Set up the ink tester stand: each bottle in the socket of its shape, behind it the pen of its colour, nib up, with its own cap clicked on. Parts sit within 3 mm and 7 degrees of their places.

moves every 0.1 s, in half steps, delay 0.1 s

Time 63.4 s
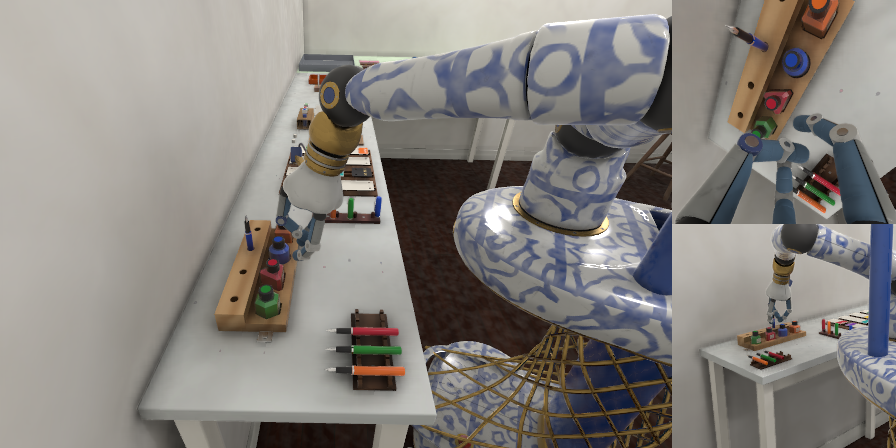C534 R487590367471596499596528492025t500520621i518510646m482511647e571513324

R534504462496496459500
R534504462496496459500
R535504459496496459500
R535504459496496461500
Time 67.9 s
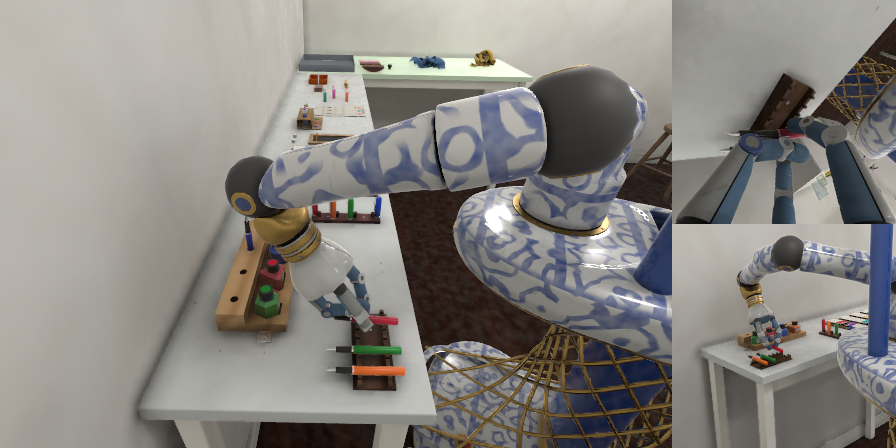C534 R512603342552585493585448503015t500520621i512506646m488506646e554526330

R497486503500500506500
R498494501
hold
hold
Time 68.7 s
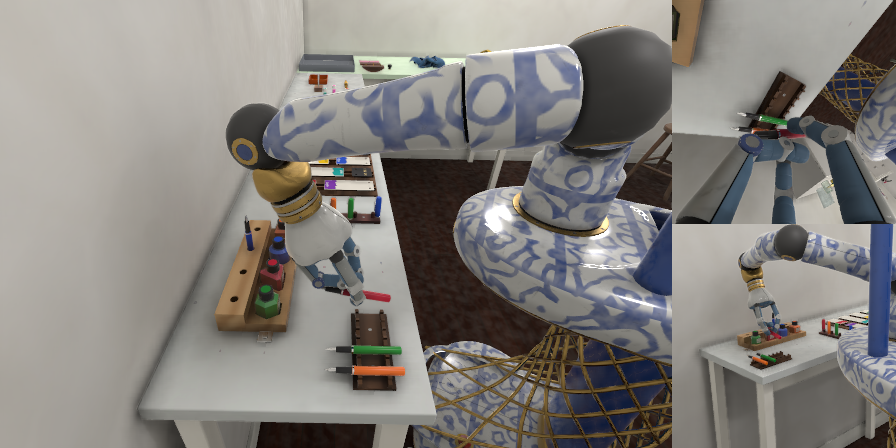C534 R507590345542591494591458502015t500520621i512506646m488506646e557519330

R460488525503502537500
R460490525506504538500
R460490527506504540500
R460492525504502541500e533494483
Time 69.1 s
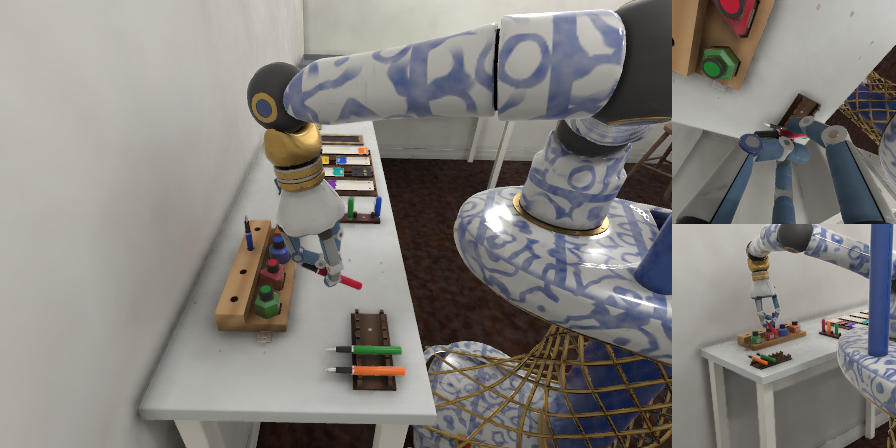C534 R498588350517598495599483499015t500520621i512506646m488506646e563514328

R460492527504502541500e530498482
R460492527504504539500e528500483
R460492525504504539500
R460492525504504539500
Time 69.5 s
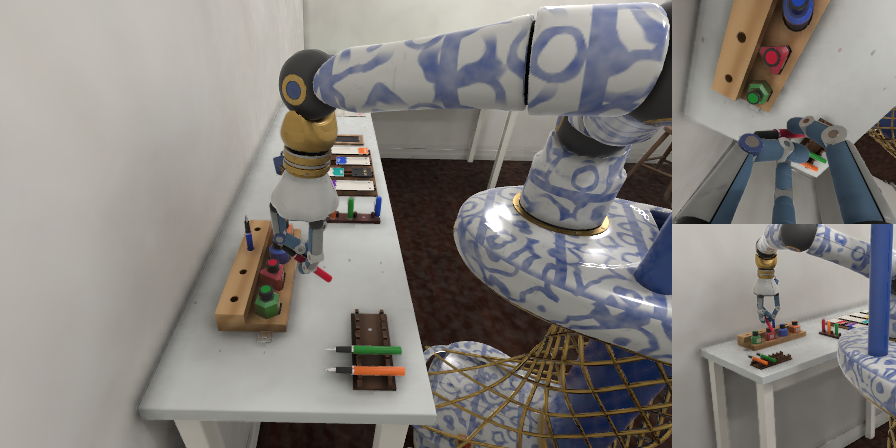C534 R489586356489599497599511496015t500520621i512506646m488506646e569512325

R462492527506504540500
R462494527506504540500
R462494525504502541500e519510488
R460496525504502539500e513514488
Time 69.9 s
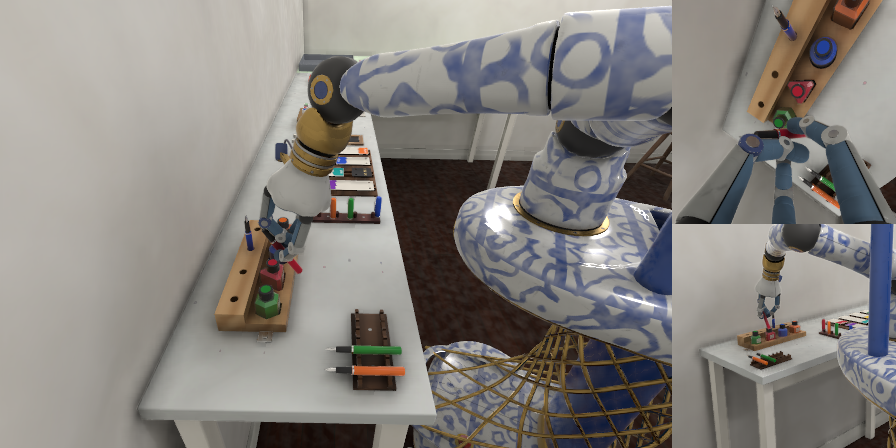C534 R480585361462592500592538495015t500520621i512506646m488506646e573512323

R460496527504504539500e509516489
R460498527504504539500e505522488
R462502527504504539500e502536485
R460506527504504541500e496556480
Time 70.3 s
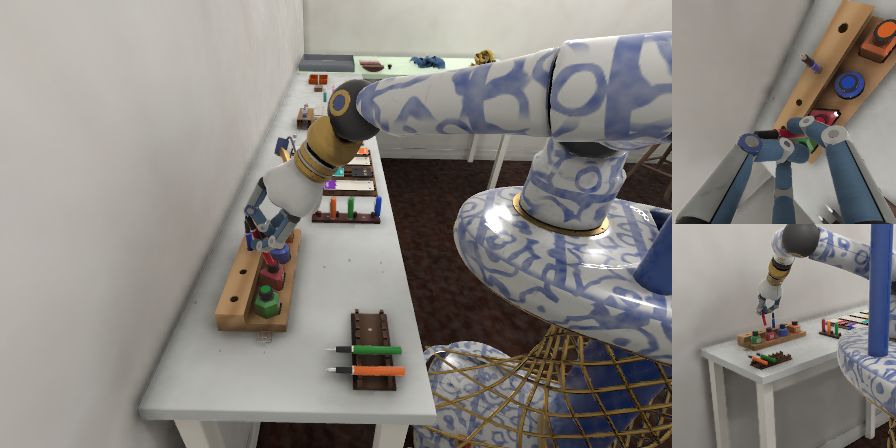C534 R470584366438578503578562494015t500520621i512506646m488506646e575515321

R464518524504504539500
R467528523504504534500
R481532514503502522500
R493530504502500512500
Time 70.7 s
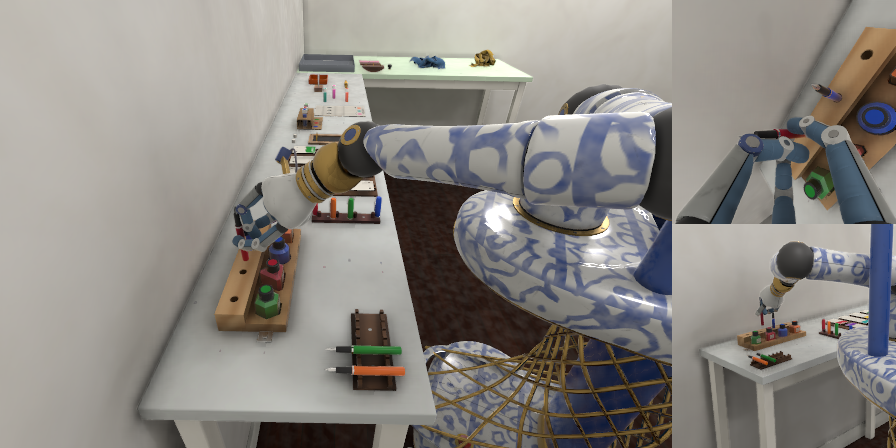C534 R462587371421561507560580494015t500520621i512506646m488506646e573529317

R500520500
R500508500
hold
hold
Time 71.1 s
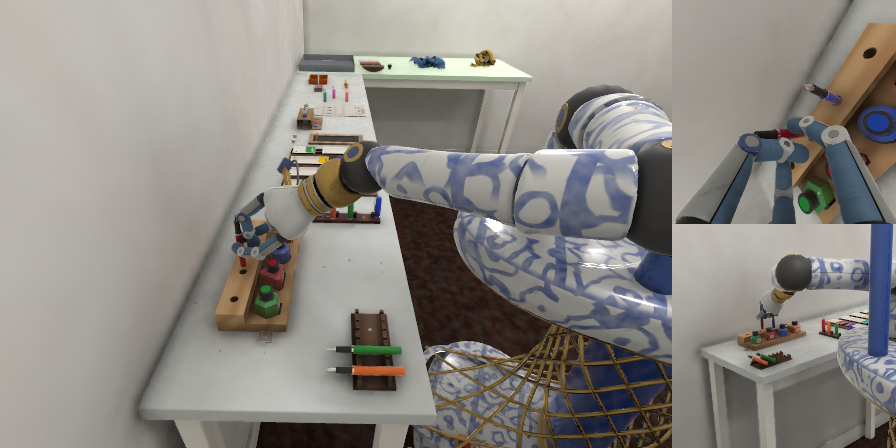C534 R462590371419558507558582494015t500520621i512506646m488506646e573537316

R500502492496502499500
R500506485494504500500
R500508487
R501510496
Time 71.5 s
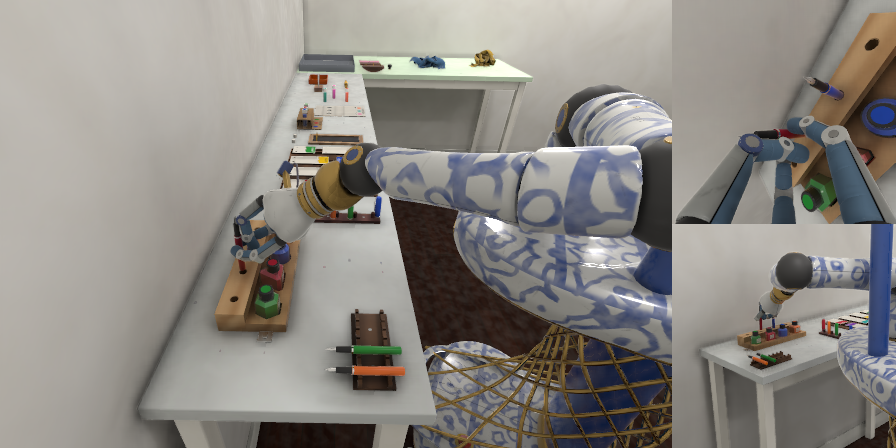C534 R462591369419558507558581491015t500520621i512506646m488506646e574536316

R500510500
R498508501
R500504500
hold
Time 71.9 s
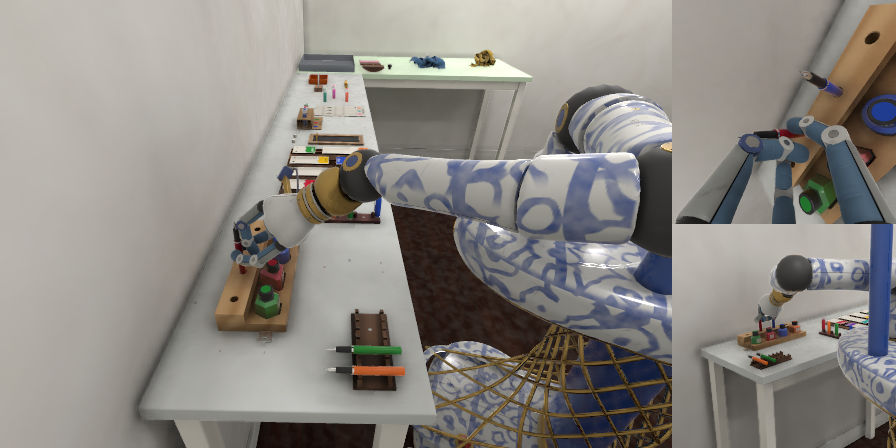C534 R461593369419558507557581491015t500520621i512505646m488506646e574537316

hold
hold
R500504500
R500512500
R500520500
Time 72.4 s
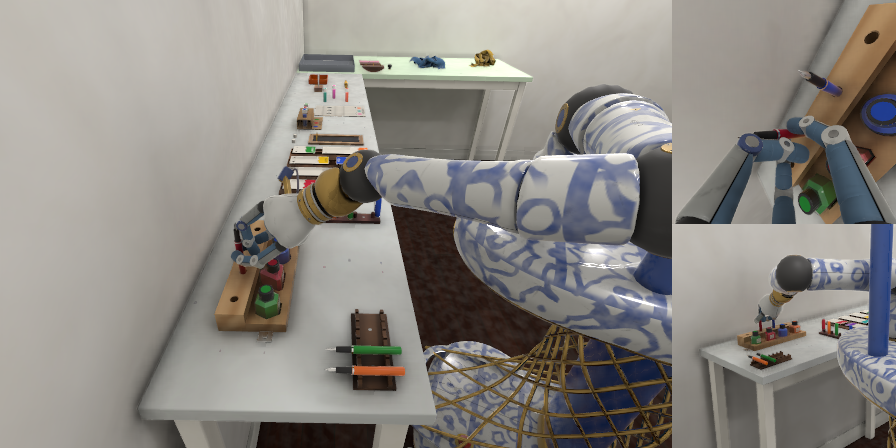C534 R462593369419558507558581491015t500520621i512505646m488506646e574537316

R501524502
R501522502
R500518500e498522501
R500514500e503520497
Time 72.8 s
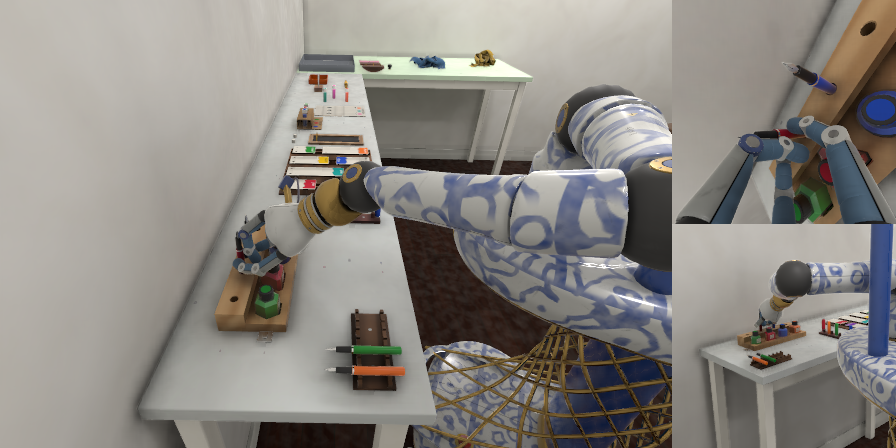C534 R462598369419558507557581491015t500520621i512505646m488506646e573541316

R500512500
R500508500
hold
hold
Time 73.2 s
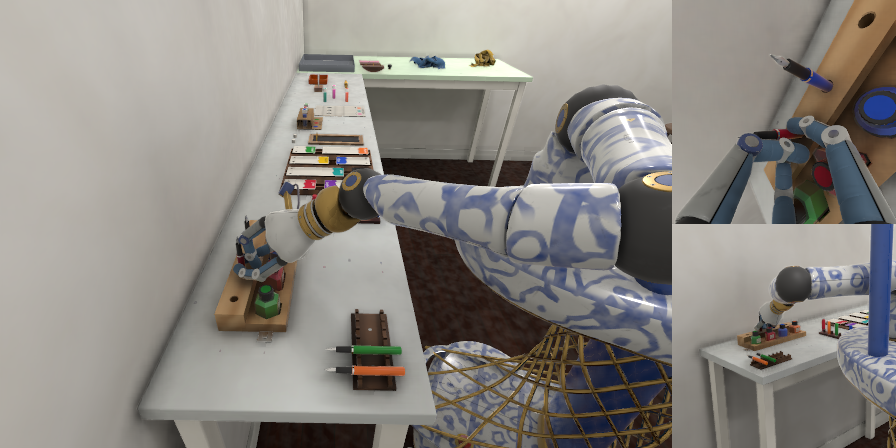C534 R461600369419558507557581491015t500520621i512505646m489506646e573544315

hold
Rt500500499i508504500m492504500
Ri507504499m493504499
Rt500500501i507504499m493504499
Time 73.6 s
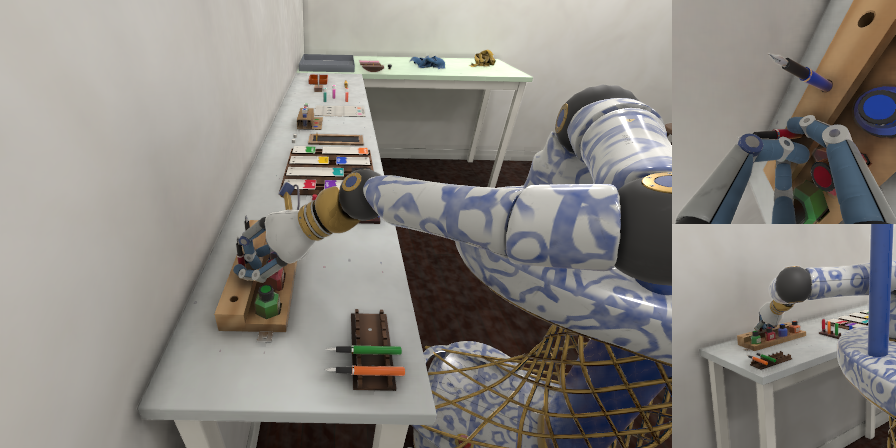C534 R462601369419558507558581491018t500520621i514506646m486507646e573544315

Rt500500501i505504500m495504500
Ri501502501m498502501
Rm499502502
Ri498500501m501501503
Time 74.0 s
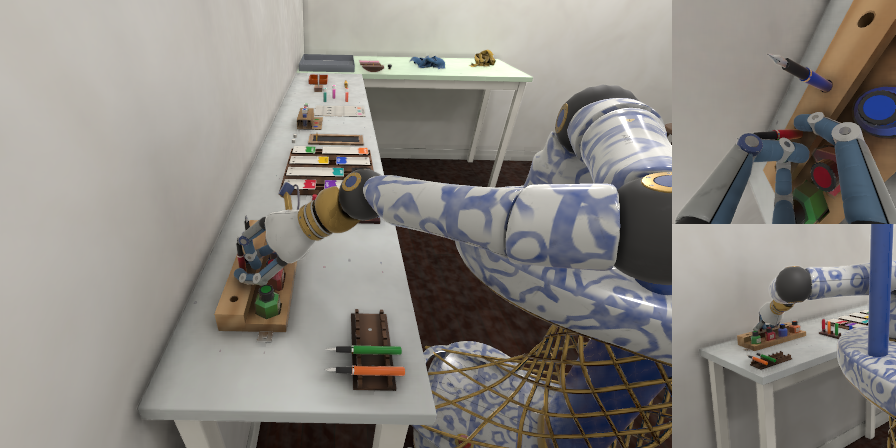C534 R462601369419558507558581491027t500520622i520510646m481510645e573544315

Rm503500502
hold
Rm501499499
hold
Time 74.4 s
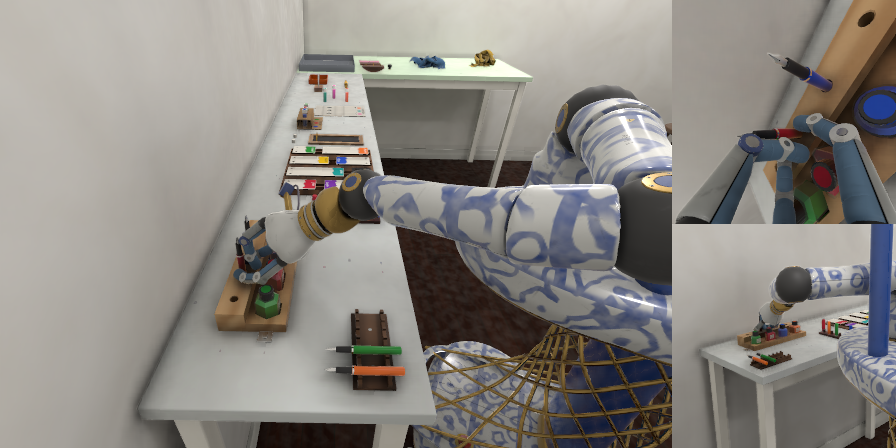C534 R462601369419558507558581491025t500520621i518510646m483511648e573544315

Rm499500499
hold
hold
R504482501
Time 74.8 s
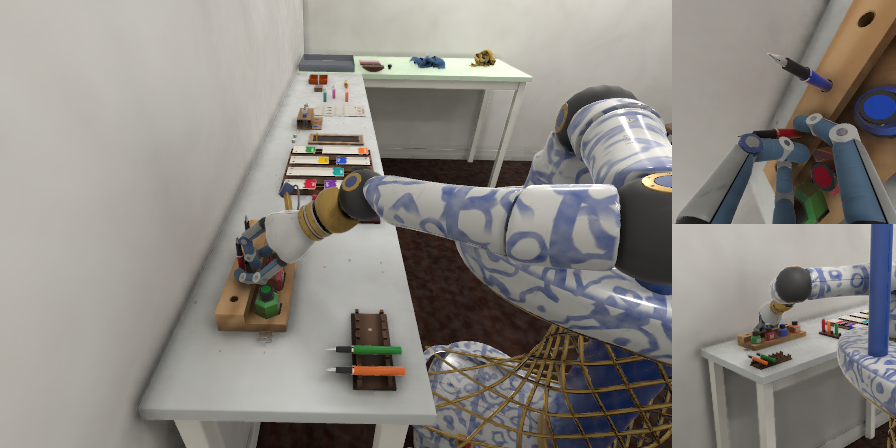C534 R462601369419558507558581491025t500520622i518510646m482511647e573544315

R512466498
R529460491498500494500
R545466484498500488500e530432497
R548476479497498476500e526412504
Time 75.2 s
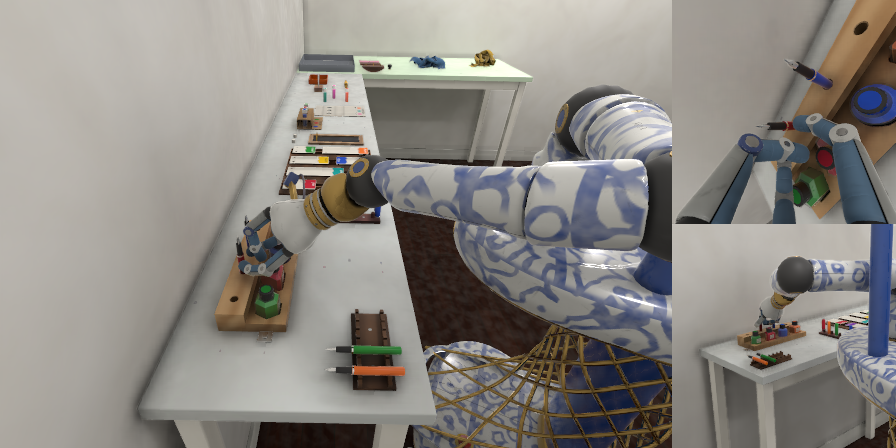C534 R466594368420560506560580490025t500520621i518510646m482511647e575538315

R540488475498496467500
R533494473496496461500
R533496471496496461500
R534496468496496461500e495434531
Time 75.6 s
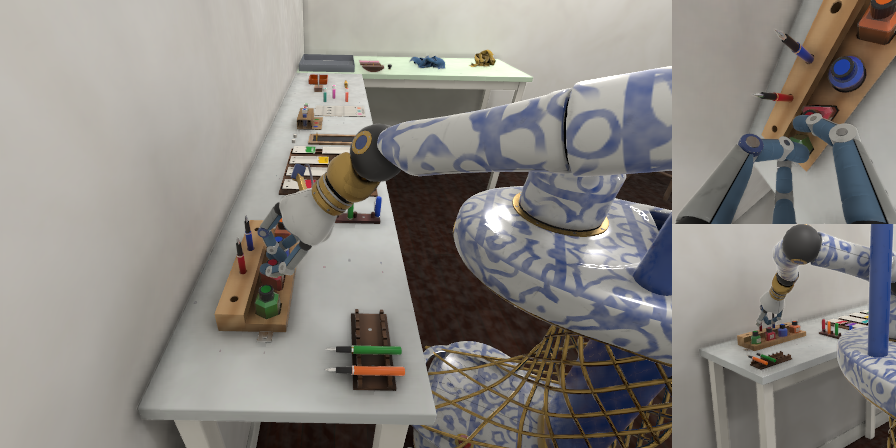C534 R475593363436577503576564491025t500520622i518510646m482511647e579519318

R533498471496496461500e492460521
R531500471496496461500e488480514
R531502471496496461500
R533502471496496459500
